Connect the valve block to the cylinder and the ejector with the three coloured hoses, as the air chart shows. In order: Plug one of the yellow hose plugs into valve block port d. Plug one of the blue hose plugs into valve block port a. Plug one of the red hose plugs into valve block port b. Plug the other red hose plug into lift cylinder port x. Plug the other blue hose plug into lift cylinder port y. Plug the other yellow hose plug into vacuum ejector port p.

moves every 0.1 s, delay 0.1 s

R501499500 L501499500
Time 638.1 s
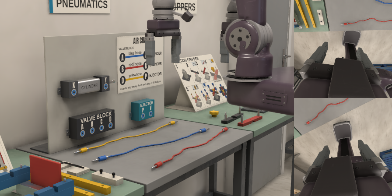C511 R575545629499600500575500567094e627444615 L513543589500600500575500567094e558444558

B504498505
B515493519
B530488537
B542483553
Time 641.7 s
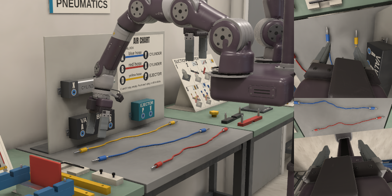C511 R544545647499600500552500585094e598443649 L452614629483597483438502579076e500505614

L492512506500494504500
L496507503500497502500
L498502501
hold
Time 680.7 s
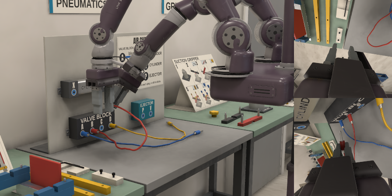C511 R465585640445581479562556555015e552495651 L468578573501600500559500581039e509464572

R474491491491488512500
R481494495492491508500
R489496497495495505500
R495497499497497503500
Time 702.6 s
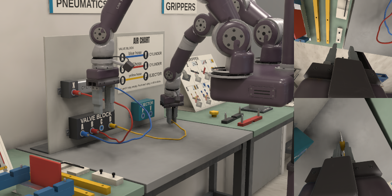C511 R525623737501599517591492540015e560515696 L468578573501600500559500581039e510465572

R506466476490478493500
R499471467492474499500
R491483462495474504500e501477482
R484493473500480510500e503487484
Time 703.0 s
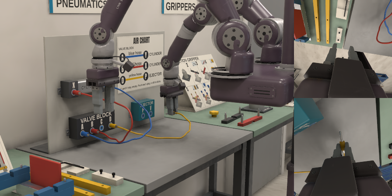C511 R525612724503600507571493570015e560503692 L469578573501600500559500581039e510465572

R481498489505487514500
R484500499506492514500
R490499501506495511500
R495499501504497507500
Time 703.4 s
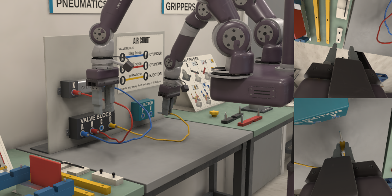C511 R518611722486598512561499579015e561501689 L468578573501600500559500581039e510465572

R497498500502498504500
R499499500
hold
hold
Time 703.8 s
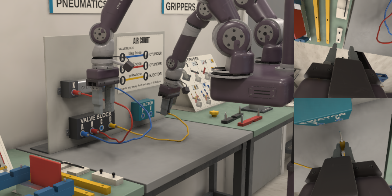C511 R517611722480597515559500581015e562500688 L468578573501600500559500581039e510465572

hold
hold
R496500495
R490502489
R481504484
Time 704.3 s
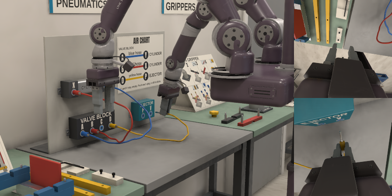C511 R516611721480597515559500580015e562500688 L468578573501600500559500581039e510465572

R476505483 Le497499500
R478504487
R483502494
R490501499
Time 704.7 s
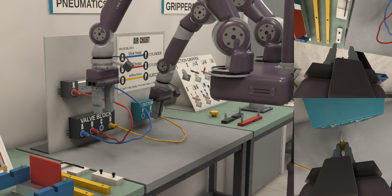C511 R507614715481597515559500580015e556504684 L468578573501600500559500581039e510464572

R494498502
R497499503
R496499504
R494499505
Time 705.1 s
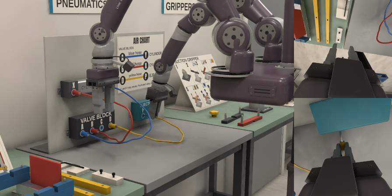C511 R503614716480597514559500581015e554506684 L468578573501600500559500581039e510465572

R494499505
hold
hold
hold
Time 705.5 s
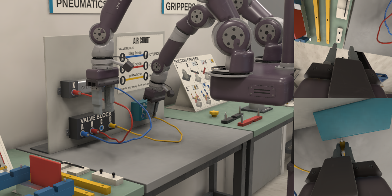C511 R501614717480597514559500581015e553507685 L468578573501600500559500581039e510465572

hold
R497499505
R492499507
R489499510501501501500
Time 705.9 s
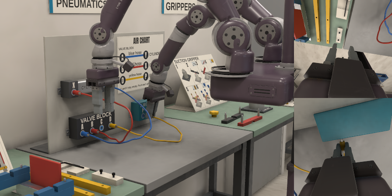C511 R501614717481597514559500581015e553508685 L468578573500600500559500581039e510465572

R488499511
R488499511
R486499513
R484499515
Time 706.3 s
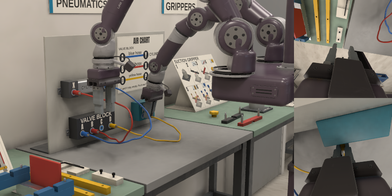C511 R498614719481597514559500581015e552510686 L469578573500600500559500581039e509465572

R487499512
R489499511
hold
hold
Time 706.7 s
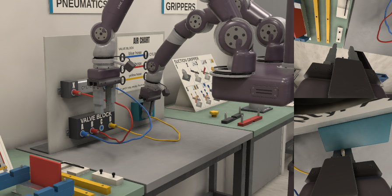C511 R497614720482598513559500581015e551512687 L469578572500600500559500581039e509465572

hold
R495499506
R500499502
R502499500
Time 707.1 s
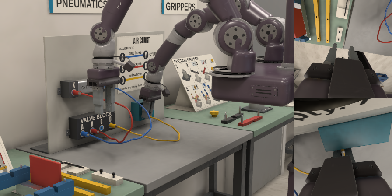C511 R497614720481597514559500581015e551512687 L469578573500600500559500581039e509465572

R503498499
hold
R503498499
hold
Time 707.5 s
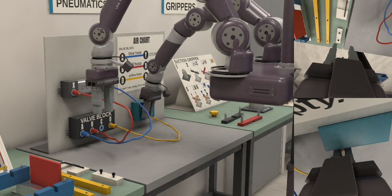C511 R497614720480597514559500580015e552510686 L468578574501600500559500581039e509465572

hold
R503498500500500500525
R502498500
R502497500
R501497500
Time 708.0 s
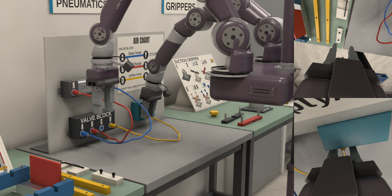C511 R497614720480597514559500580040e552510686 L468578573501600500559500581039e510464572

R505494497499500498500
R510490493498500496500
R516483489496500493500
R522476485494500490500
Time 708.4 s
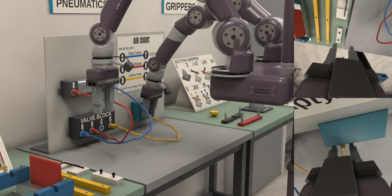C511 R499612718483598513559500580040e553507686 L468578573501600500559500581039e510465572

R528470480493500490500
R533469475494500491500
R537471473495500493500
R537474473e521469485
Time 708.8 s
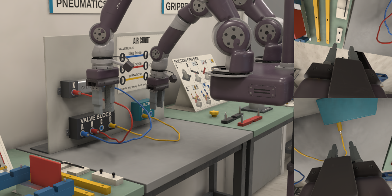C511 R510601711495600506559498581040e556495683 L468578573501600500559500581039e510465572

R530481478502500503500
R521487484507500510500
R513492490507500512500
R508495494505500510500
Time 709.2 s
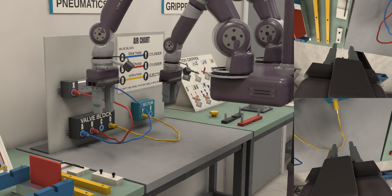C511 R522592701488599510559499581040e568481674 L468578573501600500559500581039e510465572

R504498498503500506500
R502499499502501503500
hold
R502499499
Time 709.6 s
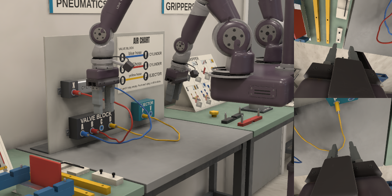C511 R524591700480597514560500580040e571480673 L468578573501600500559500581039e510465572

hold
hold
hold
hold
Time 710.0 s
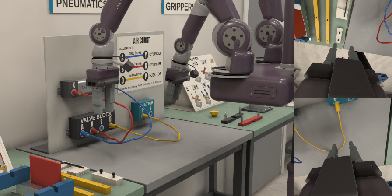C511 R524591700480597515560500580040e571479672 L468578573501600500559500581039e510465572

hold
hold
hold
hold
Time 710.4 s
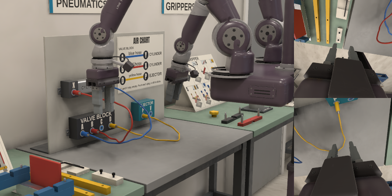C511 R524591700480597515560500580040e571479673 L468578573501600500559500581039e510465572

hold
hold
hold
hold
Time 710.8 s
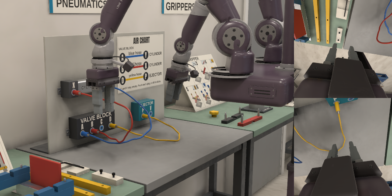C511 R524591700480597515560500580040e571479673 L468578573501600500559500581039e510465572

done
